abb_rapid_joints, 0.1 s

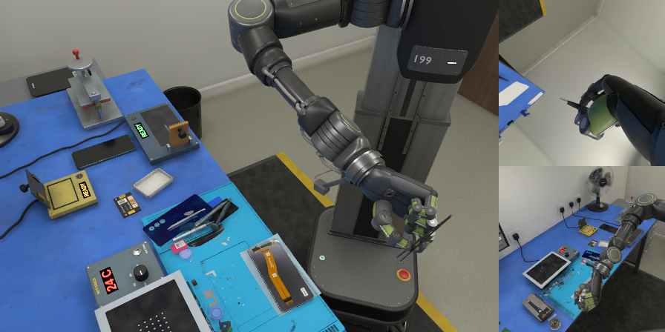R joints 77 68 83 115 -51 1 -144, 549 -39 1011, 97 19 -17, -22 96 -18, 0, tips 18 42 97, 23 56 96, 7 50 61, -12 48 55, -26 45 51. Torso joints 818. Camera 934 -178 1502, -70 -19 -69, -26 97 -1
MoveAbsJ [77.5,67.8,82.9,115.1,-51.2,0.9,-143.8], vmax, fine, tool0;
g_MoveTo 0.0;
Set_thumb [17.6,41.9,97.4];
Set_index [22.9,56.1,95.6];
Set_middle [6.9,50.3,61.1];
Set_ring [-12.3,48.1,55.3];
Set_little [-26.4,45.5,51.1];
Set_torso [818.3];

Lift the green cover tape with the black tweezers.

MoveAbsJ [62.2,66.4,97.2,114.9,-57.3,5.1,-142.0], vmax, fine, tool0;
Set_thumb [21.4,57.5,86.5];
Set_index [24.7,43.9,86.4];
Set_middle [6.9,50.3,61.4];
Set_ring [-12.4,48.2,55.9];
Set_little [-26.2,45.5,51.6];
